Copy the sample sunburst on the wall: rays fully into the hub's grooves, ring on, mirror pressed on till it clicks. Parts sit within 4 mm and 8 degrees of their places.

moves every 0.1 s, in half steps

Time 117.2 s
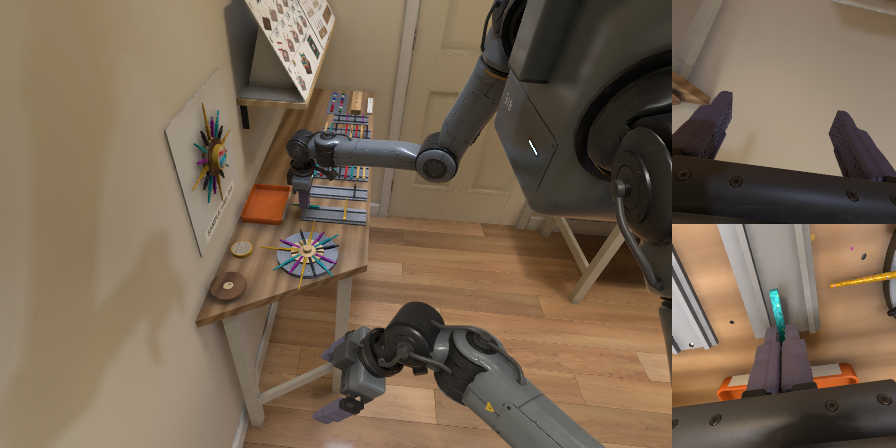C541 R482691484501600505481505402006e565623449 L500662330444583505490500400094e581603255

R477496426495574501500
R472496423495572501500
R467494422496566502500
R468496425498558503500
R474502438498542503500
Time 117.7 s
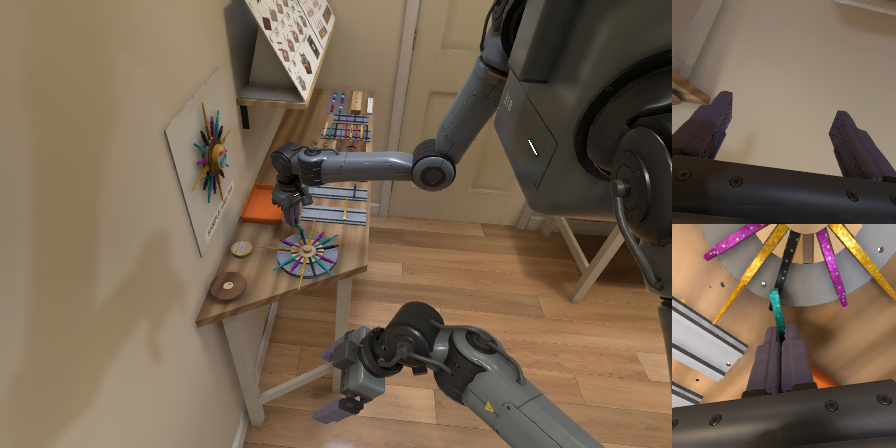C541 R474690463500600501427501432006e560622440 L500662330444583505490500400094e581603255

R480506455499526502500
R493508473
R504508486
R506504494500500500500
hold
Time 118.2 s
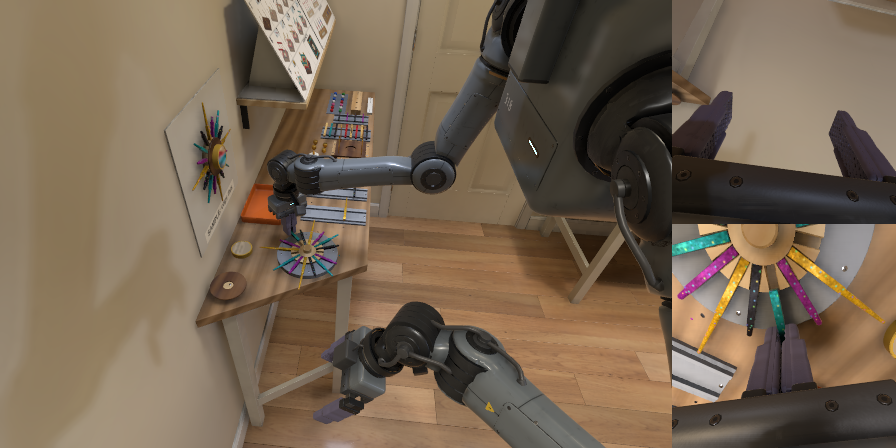C541 R473692457500600500422500438006e558622437 L500662330444583505490500400094e581603255

hold
hold
hold
R504502498
R507504492
R508508486
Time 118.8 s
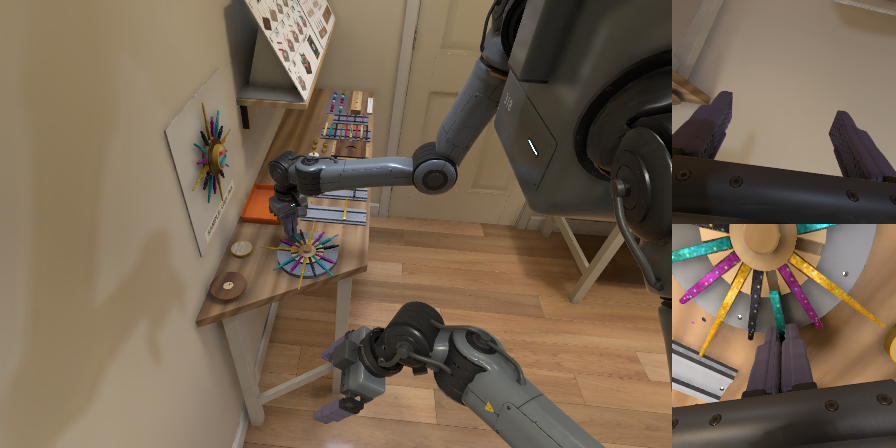C541 R474693456500600500422500438006e559622437 L500662330444583505490500400094e581603255

R508510486
R509508489
R508508491500500500510
R506506494500500500507
hold
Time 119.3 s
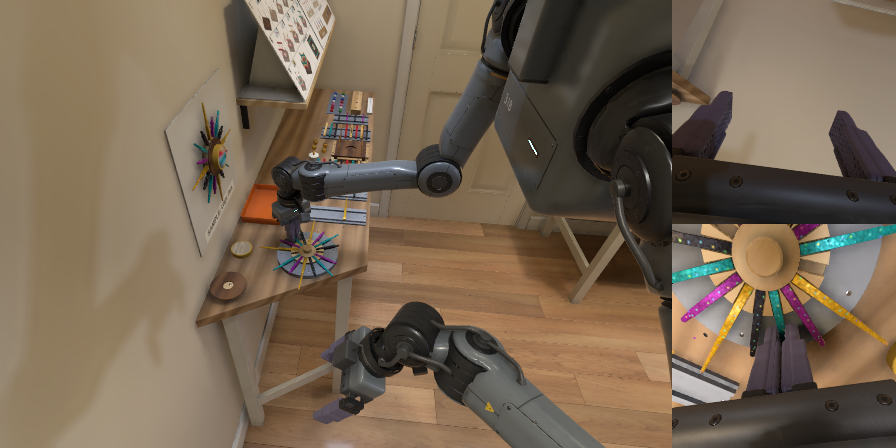C541 R476695454500600501422500438008e561623435 L500662330444583505490500400094e581603255

hold
R500496500
R503476502500504500500
R513458510500508500509
R536466529500520500500
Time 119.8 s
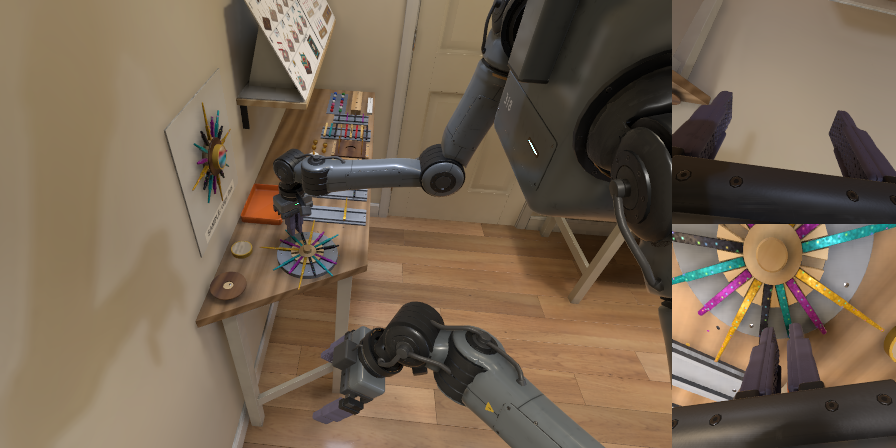C541 R478688456500600501419500442013e563623437 L500662330444583505490500400094e581603255

R564484550498534499500
R577494558498544499500
R578496560500550500500
R578496560500552500500
R576498559500552500500
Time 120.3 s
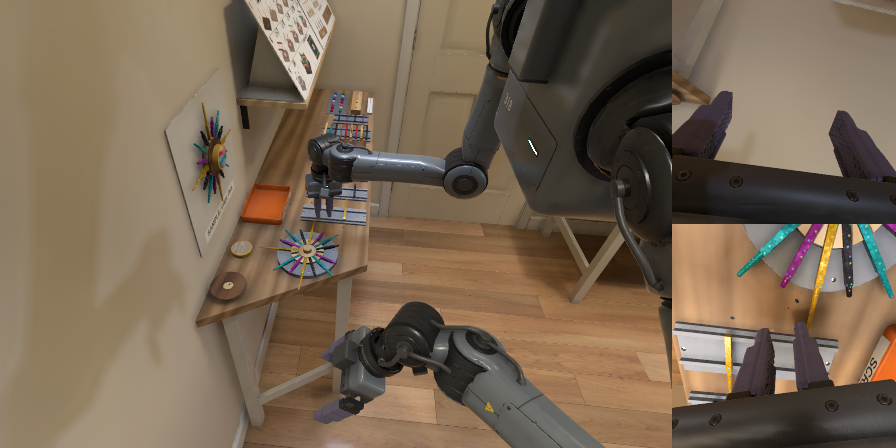C541 R499687472500600500401500483022e578626438 L500662330444583505490500400094e581603255

R572498555501546498500
R565498548501536498500
R551498540500524500500
R536498529500516500500
R520500517
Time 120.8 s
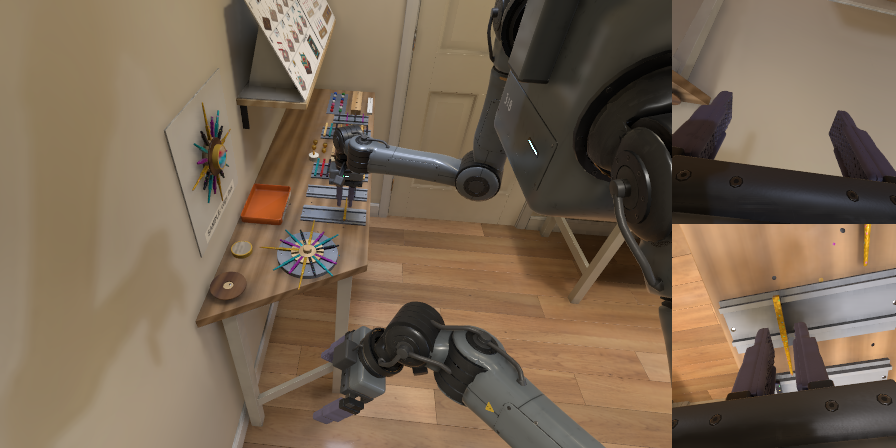C541 R513686483500600500400500510022e586626437 L500662330444583505490500400094e581603255

hold
hold
hold
hold
R501518510
R501534517
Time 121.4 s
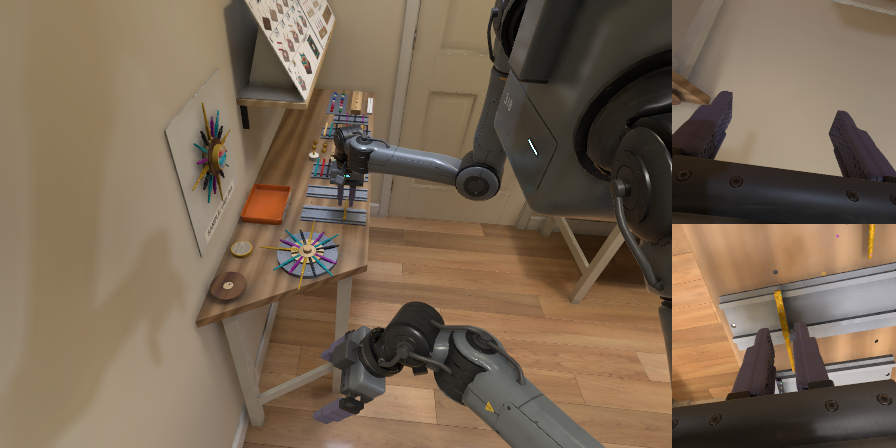C541 R514688484500600500400500510022e585626436 L500662330444583505490500400094e581603255

R500536512
R500532504
R501522503
R500514500500502500478
hold
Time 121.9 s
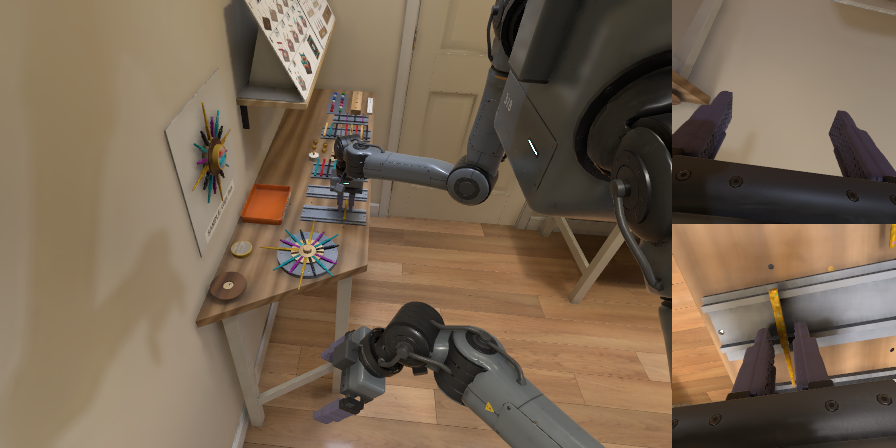C541 R514695486500600499401500510022e581626433 L500662330444583505490500400094e581603255

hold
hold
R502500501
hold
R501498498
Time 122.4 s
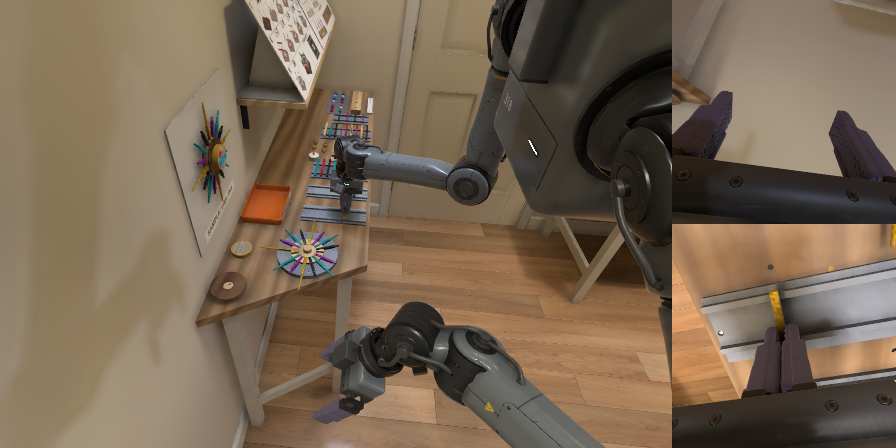C541 R514695486500600500401500510006e581626432 L500662330444583505490500400094e581603255

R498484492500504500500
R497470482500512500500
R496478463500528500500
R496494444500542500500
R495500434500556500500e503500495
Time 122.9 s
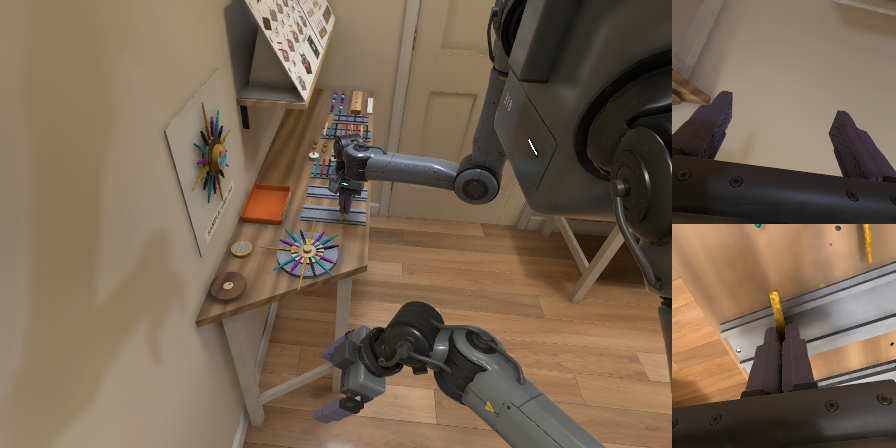C541 R513691478499600500405499530007e585626433 L500662330444583505490500400094e581603255

R495500434498564499500
R494500436498568499500
R495500439498568499500e503500499
R495500441500568500500e510500499
R497500442501568498500e512498500
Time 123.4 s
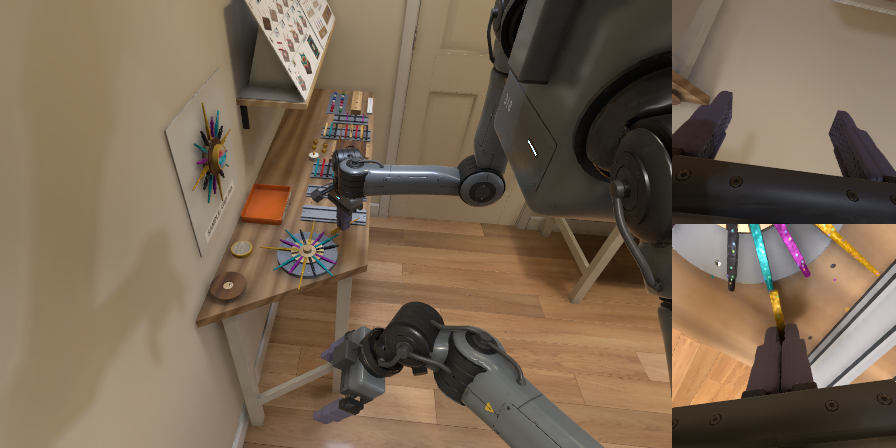C541 R512691460500600500442500582006e585626432 L500662330444583505490500400094e581603255

R494498440500568500500e509498501
R493498438500568500500e505500499
R495500434500564500500e503500499
R496500437500554500500e499500497
R496504449497540501500e500502488
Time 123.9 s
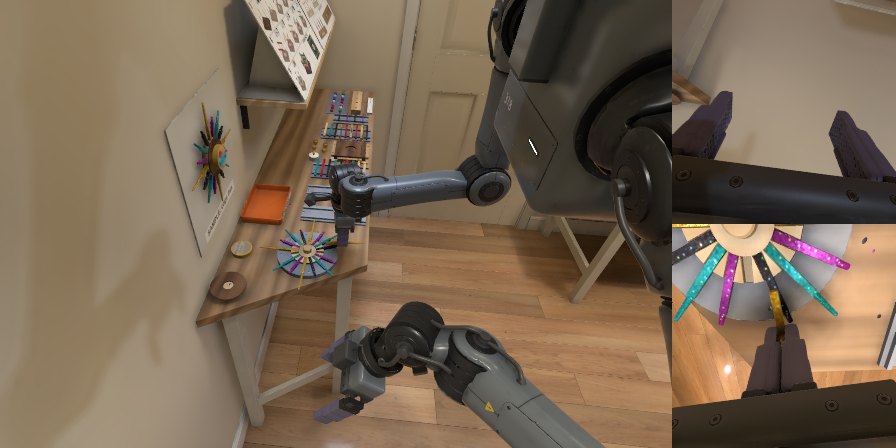C541 R510691443500600501499499600006e587626432 L500662330444583505490500400094e581603255

R495508462497526501500e500500481
R492510479500512500500e497498482
R490508494e495498485
R493504500e498498492
hold
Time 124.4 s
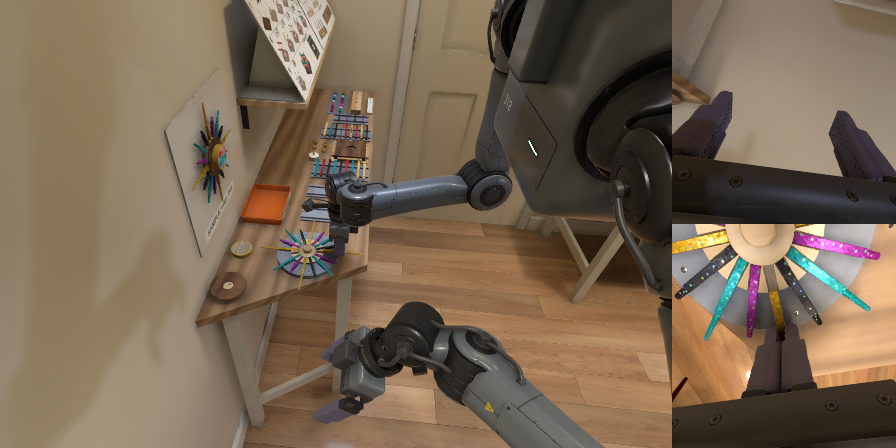C541 R508693438500600500512500599006e586626428 L500662330444583505490500400094e581603255

hold
hold
hold
R495502501
R488504500
R484506500e493500496
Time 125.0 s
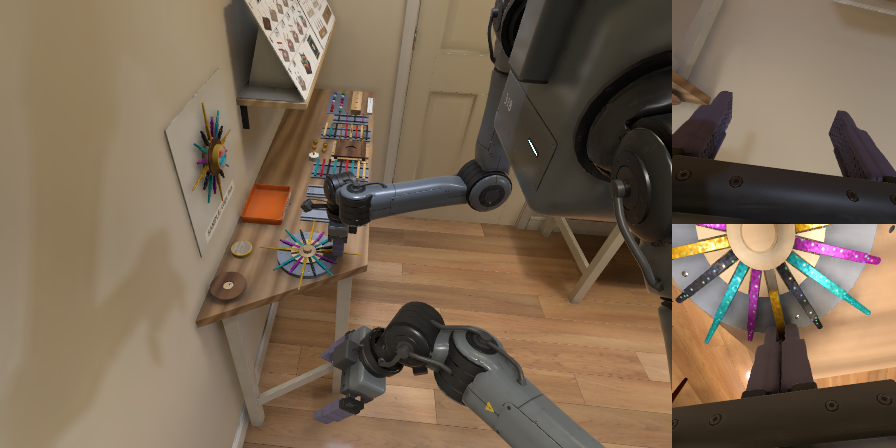C541 R507693438500600500511500599006e585626427 L500662330444583505490500400094e581603255

R486508501
R487508502
R486508501500500500510
R493506500500500500507
hold
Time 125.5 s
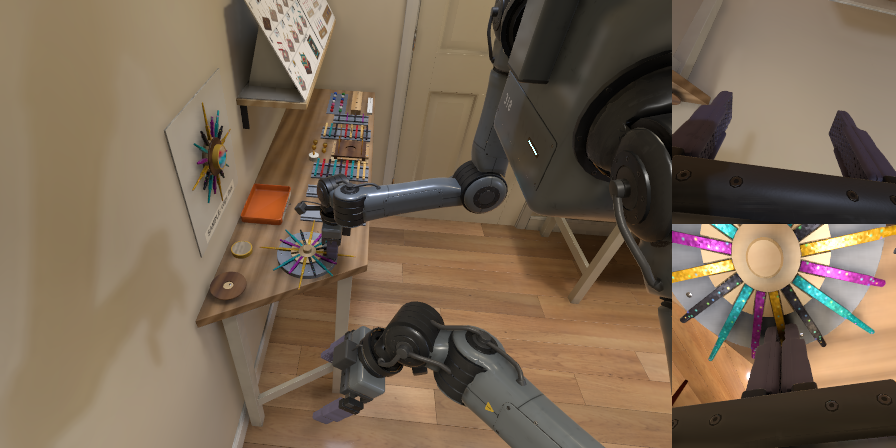C541 R504695438500600500511500599006e582625425 L500662330444583505490500400094e581603255

R500500500
hold
hold
R499494502
R501474510500496500500
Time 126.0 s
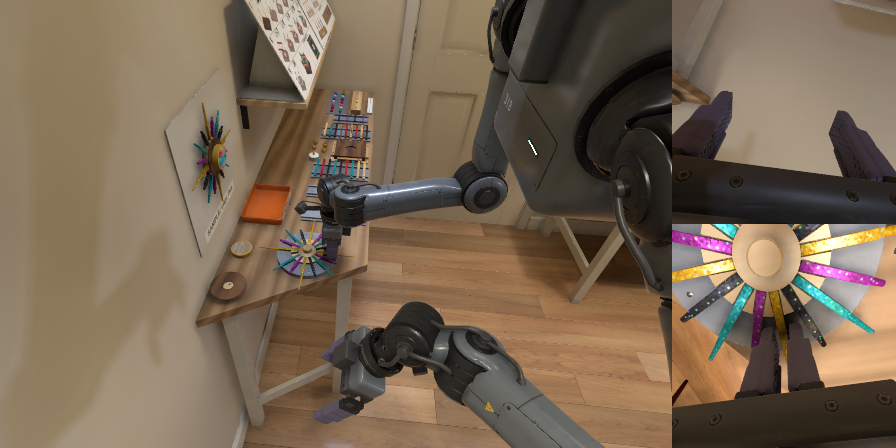C541 R504695438500600500511500599013e583625426 L500662330444583505490500400094e581603255

R505456524500488500509
R514466555500470500500
R523484586500454500500
R528496601498442499500
R527498602498434499500
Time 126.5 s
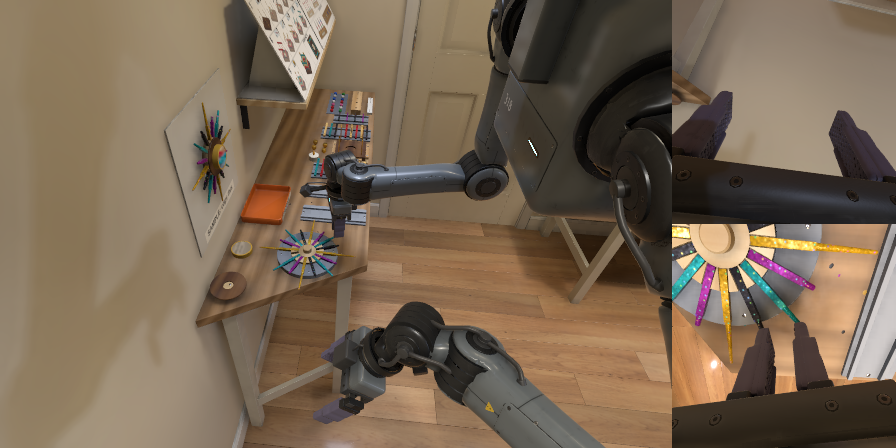C541 R508688456500600500478500597022e588626437 L500662330444583505490500400094e581603255

R526496601500430500500
R524496600502428501500
R525498599502428501500
R524498596500428500500
R524496600500428500500
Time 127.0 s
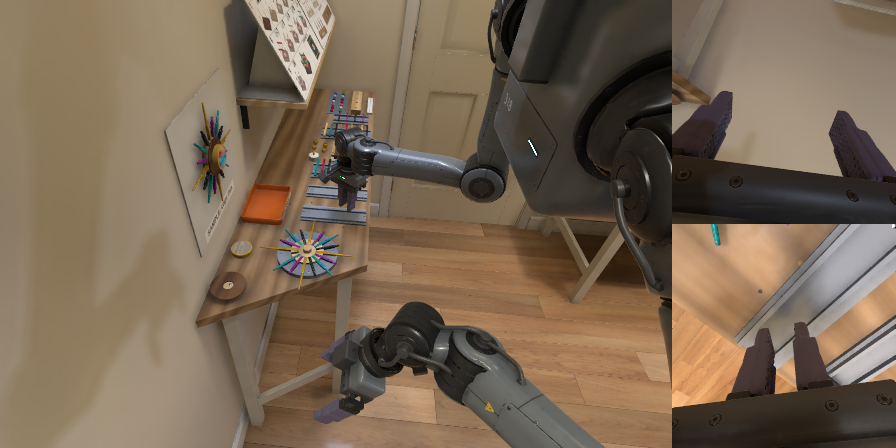C541 R515687483500600499421501561022e588626436 L500662330444583505490500400094e581603255

R526496601502432501500
R526496597502440501500
R522498588500452500500
R517498573500466500500
R512498554502478501500
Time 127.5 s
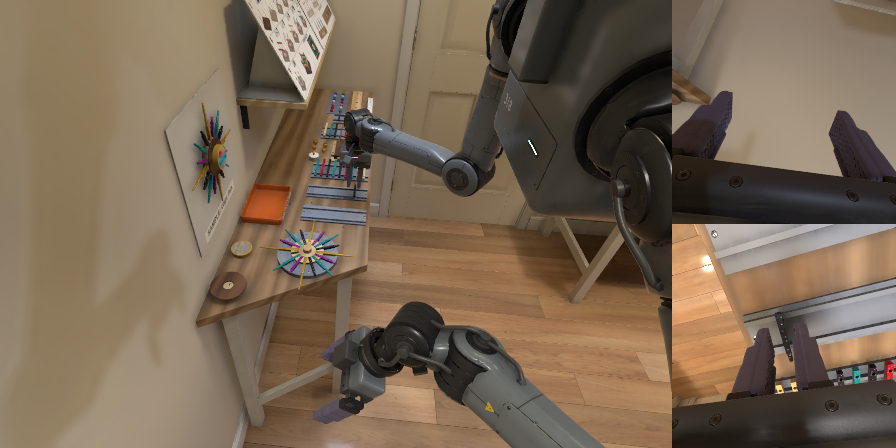C541 R521686509500600499401500513022e580626441 L500662330444583505490500400094e581603255

R507498527
R503500507501498498500
hold
hold
hold
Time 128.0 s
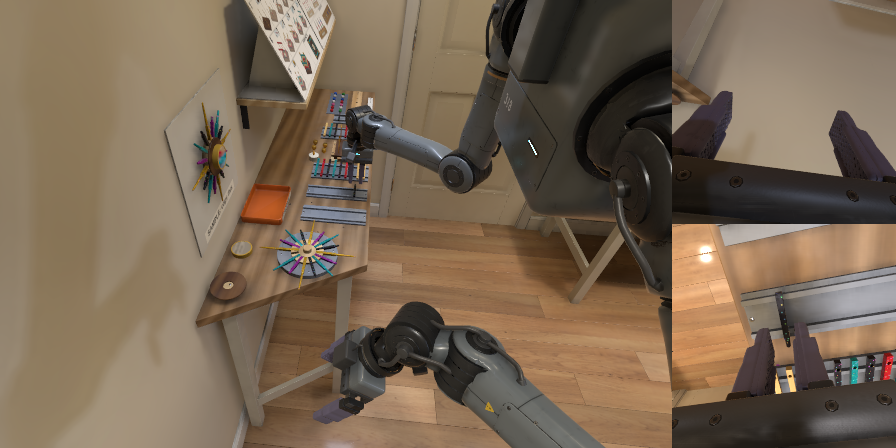C541 R522686512500600500400500509022e579626443 L500662330444583505490500400094e581603255

R501518510
R502534520
R501536517
R500530507
R500522500
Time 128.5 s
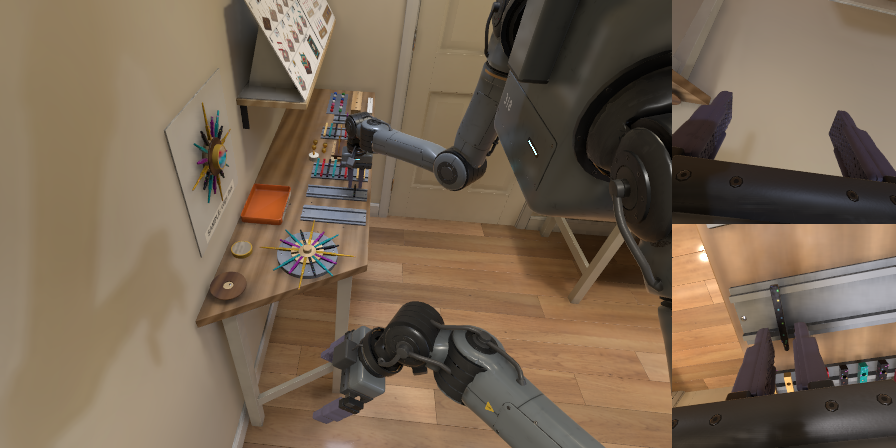C541 R522693515500600500400500509022e576625445 L500662330444583505490500400094e581603255

R501514498500500500478
R500506500
hold
hold
hold
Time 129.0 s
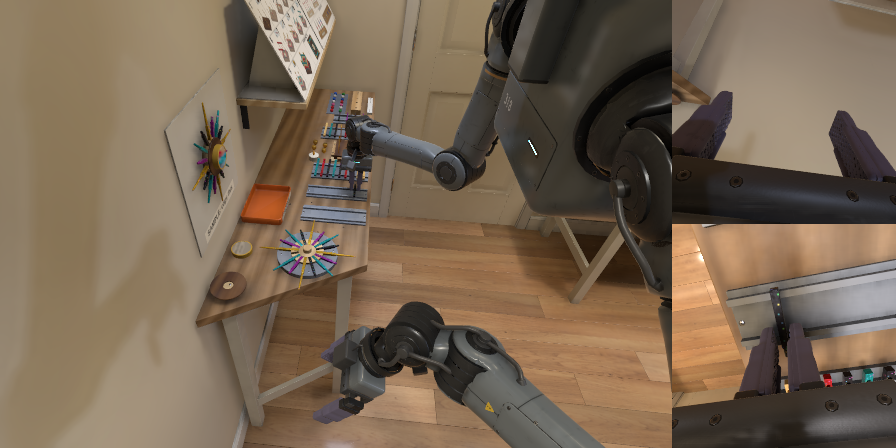C541 R522695515500600500400500509007e576625445 L500662330444583505490500400094e581603255

hold
R499498497
R491484488500496500500
R480470474500490500500
R462478450500476500500
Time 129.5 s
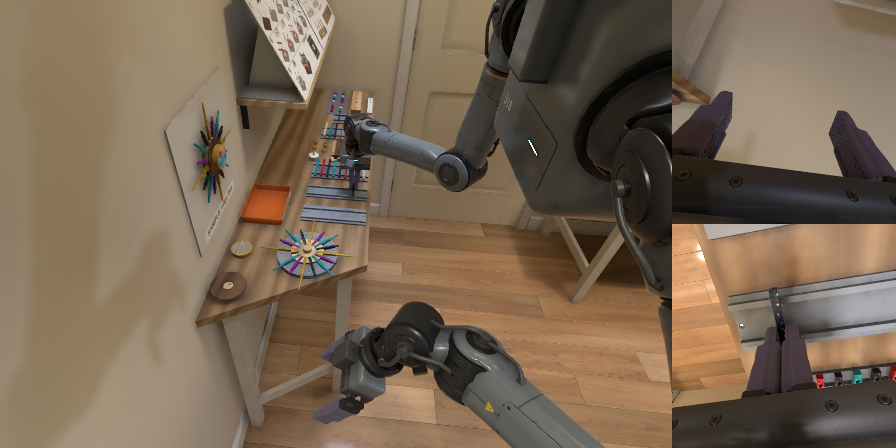C541 R520692512500600500400500505006e577625443 L500662330444583505490500400094e581603255

R448494427500460500500
R439500415499450502500
R437500414499444502500
R438498417500438500500
R438498417500434500500
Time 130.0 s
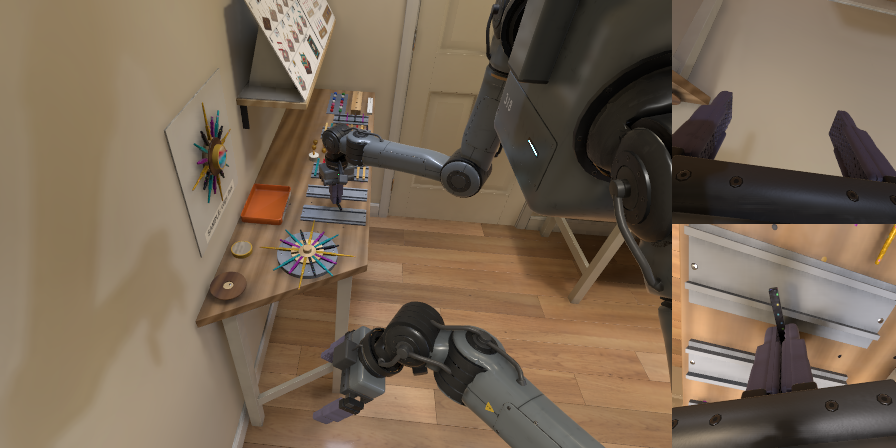C541 R504691490500600501410501457006e579626440 L500662330444583505490500400094e581603255

R438500417497430501500
R436500415497428501500
R436498415500430500500
R438500417500430500500
R440500418499430502500
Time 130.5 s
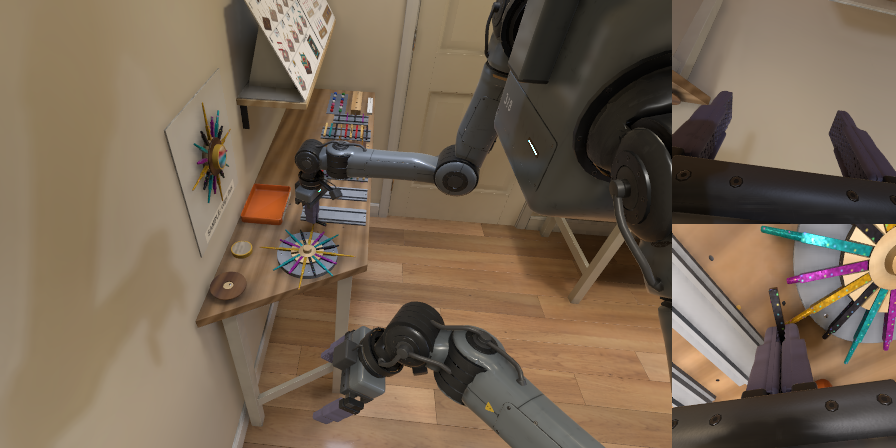C541 R487691466500600501457501410006e573625441 L500662330444583505490500400094e581603255

R438498417497432501500
R437498414498438499500
R438498417500444500500
R442500421500452500500
R449500430499462502500
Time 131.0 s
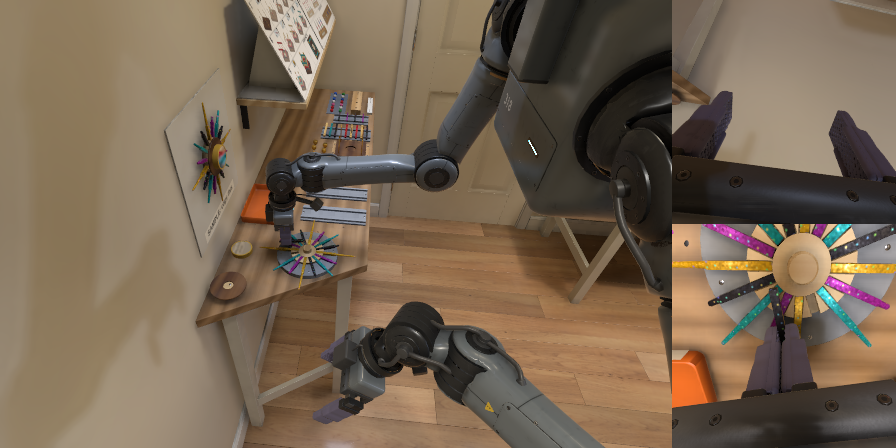C541 R470691443501600501513501401006e559622440 L500662330444583505490500400094e581603255

R459504443499474502500e454484498
R474508461500484500500
R492508486
R507508497
R508506502
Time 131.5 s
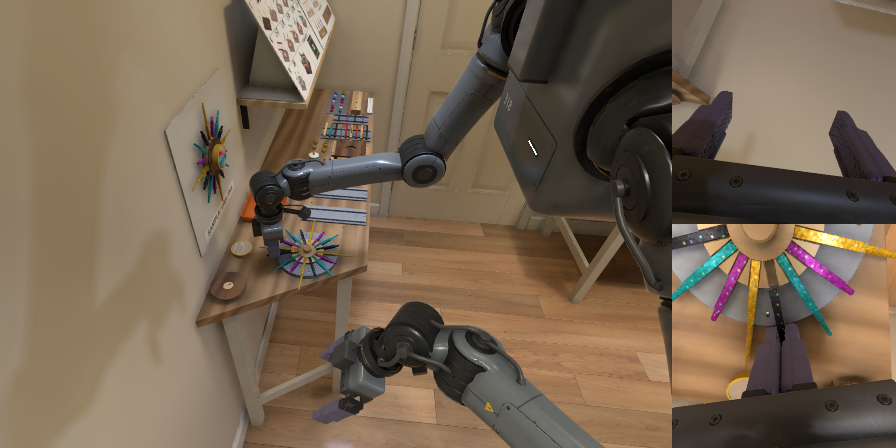C541 R465692434500600500527500404006e553620440 L500662330444583505490500400094e581603255

hold
R499498502
hold
hold
hold
R504502500
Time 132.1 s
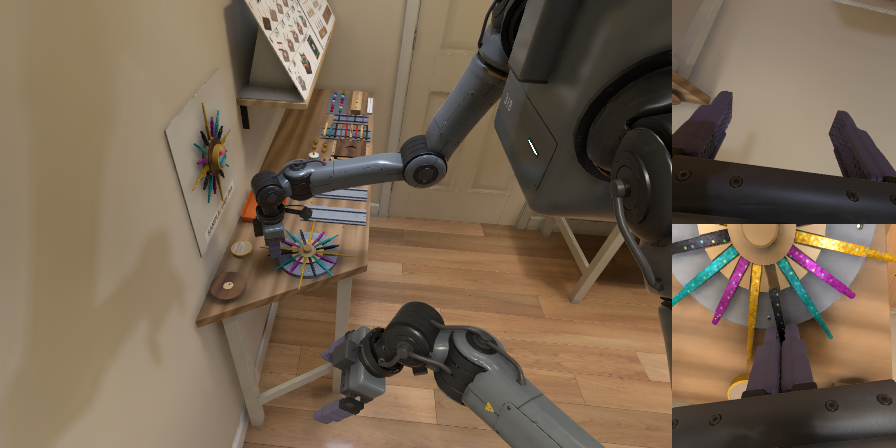C541 R465692434500600500526500404006e553620440 L500662330444583505490500400094e581603255

R511506502
R514508504
R514508504
R514508504
R512508503500500500510
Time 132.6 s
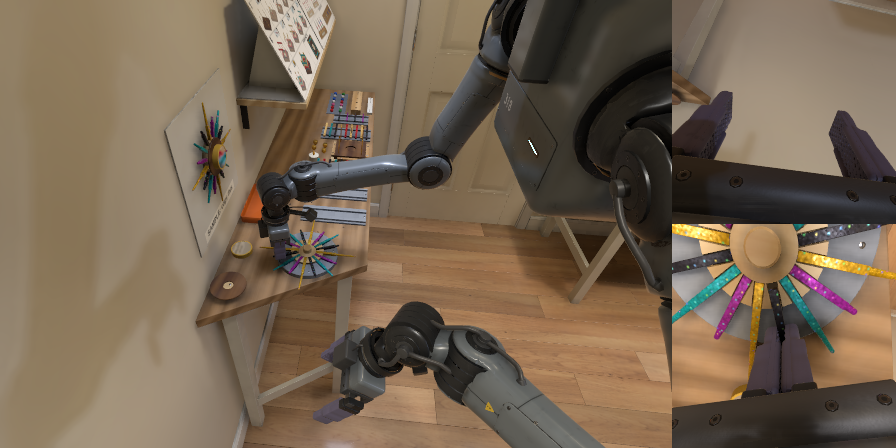C541 R469694435500600501526500404006e556621440 L500662330444583505490500400094e581603255

R508506502500500500507
hold
hold
R501496498
R507478497499504502500
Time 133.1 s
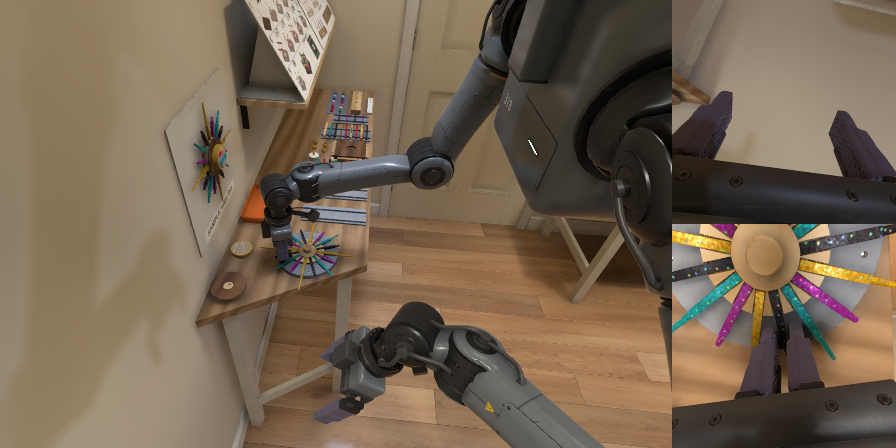C541 R470695436500600501526501404013e557621440 L500662330444583505490500400094e581603255

R516460493498512503540
R535462484498528508540
R553472478500544512540
R564476475501556514540
R565474476502564520540
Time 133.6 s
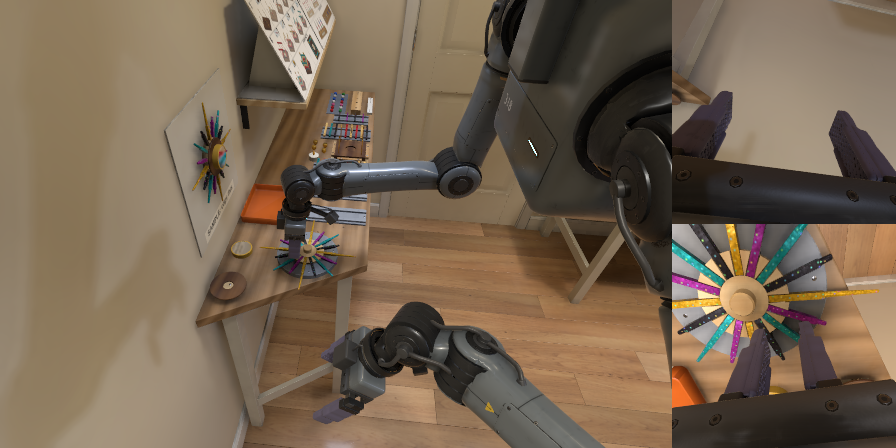C541 R480685431491600501494501400037e575626438 L500662330444583505490500400094e581603255

R564474478505564519540
R564474478504558516540
R559476479503546514528
R551480481504534509500
R531490491502518504500
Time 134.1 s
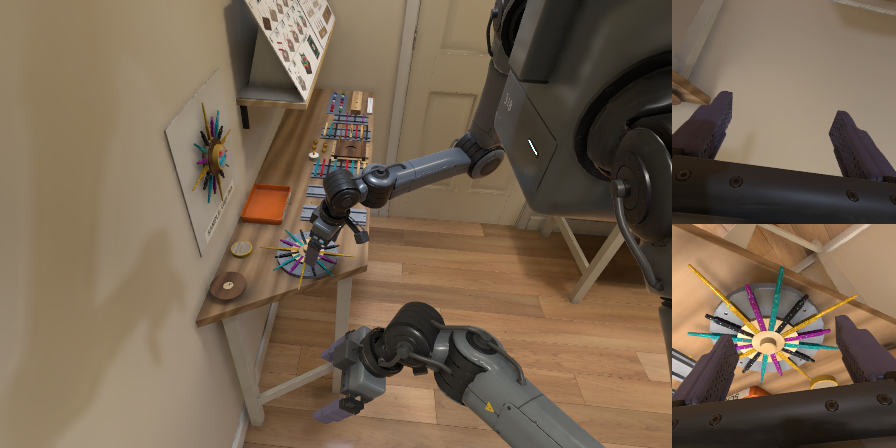C541 R497678425479597513448500415094e590623458 L500662330444583505490500400094e581603255

R509498496
hold
hold
hold
R469504493
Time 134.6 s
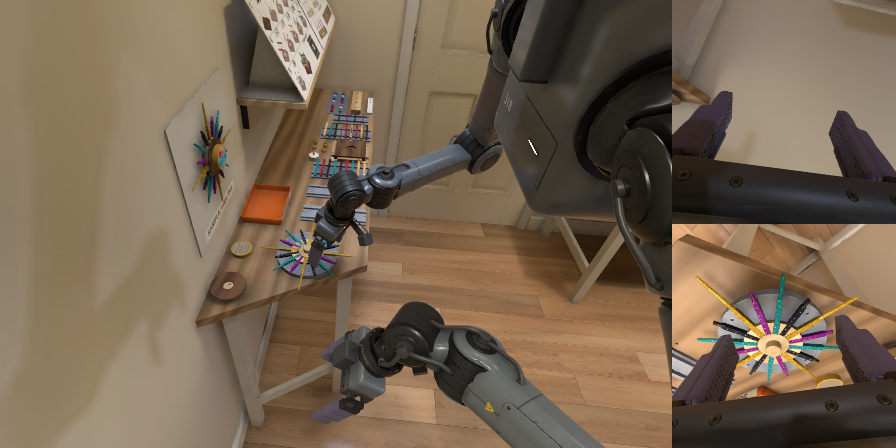C541 R498678425479597513446500416094e590623459 L500662330444583505490500400094e581603255

R436510483499498497500
R411512473498498496500
R404514470496496495500
R399514470496494495500
R399514470496494495500
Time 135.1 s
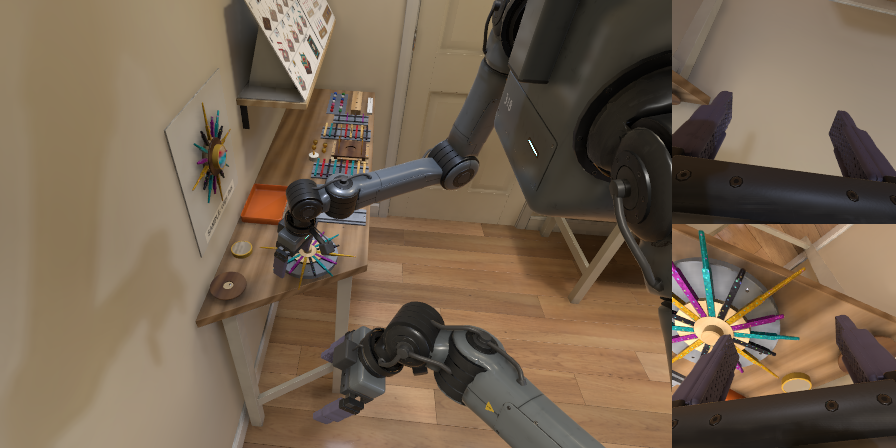C541 R475682418483598511448500414094e569624444 L500662330444583505490500400094e581603255

R398514472497496493500
R401514471497496493500
R407512473496496495500
R415512475497496498500
R430510481498496499500
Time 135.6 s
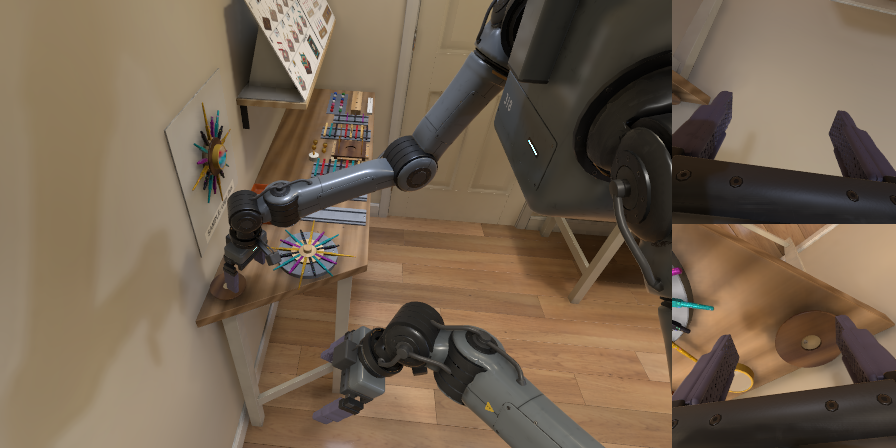C541 R449686410488599507452500412094e541614429 L500662330444583505490500400094e581603255

R447508487
R474504494
R494500499500500500500
hold
hold
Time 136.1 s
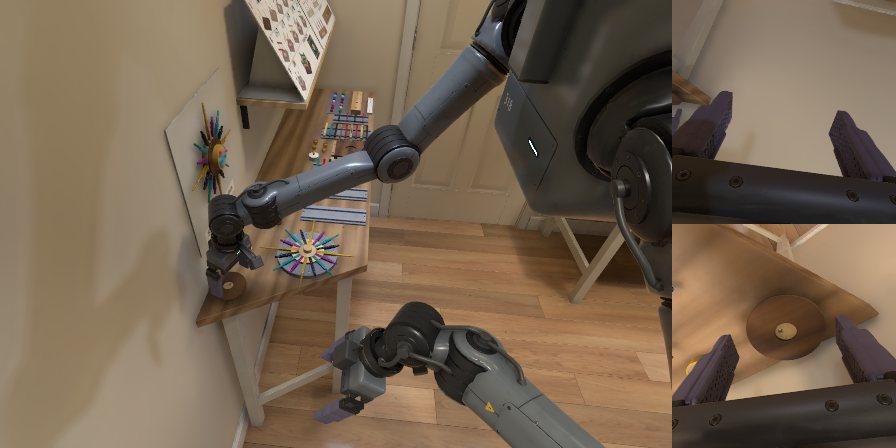C541 R442687408489599506453500412094e532607426 L500662330444583505490500400094e581603255

hold
hold
hold
hold
R490514506
R481528512
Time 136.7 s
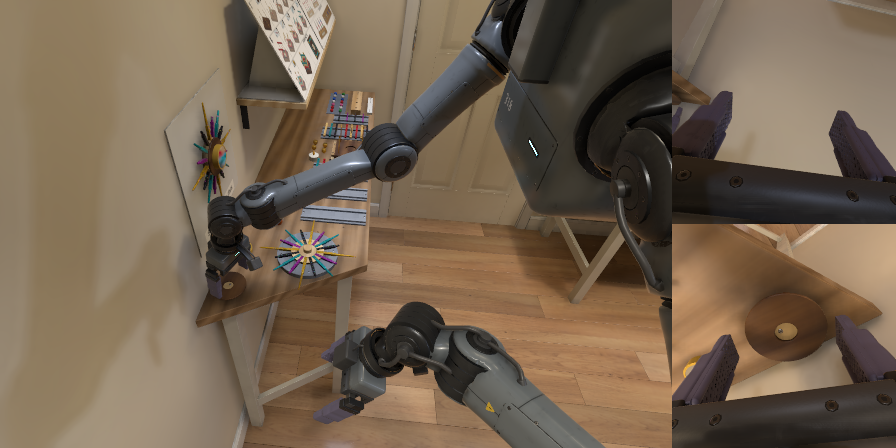C541 R440689409489599506453500412094e531606426 L500662330444583505490500400094e581603255

R483526509
R492522502
R497518501
R499512502
R499510502
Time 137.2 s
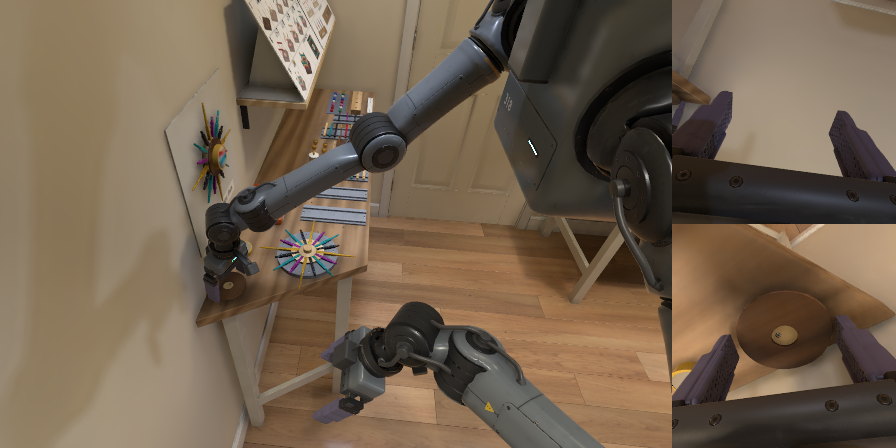C541 R438695410489599506453500412094e524599424 L500662330444583505490500400094e581603255

R500512500
R498508499
hold
hold
R500500500500500500460
R500500500500500500460
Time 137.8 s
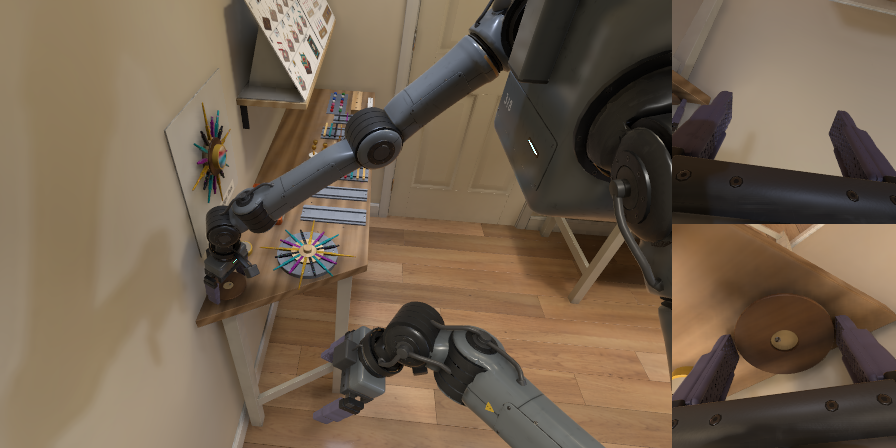C541 R438696410489599506453500412094e522597423 L500662330444583505490500400094e581603255

R500498500500500500460
hold
R500500500500500500460
R500500500500500500490
R502498501500500500490
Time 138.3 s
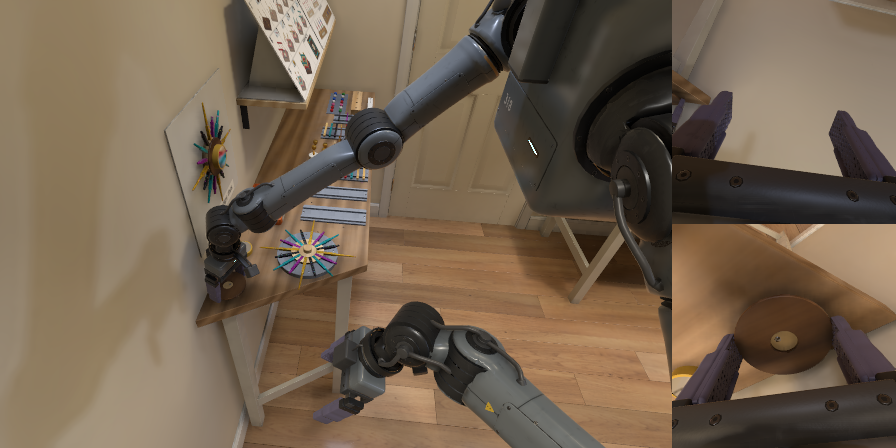C541 R438696410489599506453500412086e522597423 L500662330444583505490500400094e581603255

R509484505500500500490
R518468509
R544472524
R569486541
R585494553
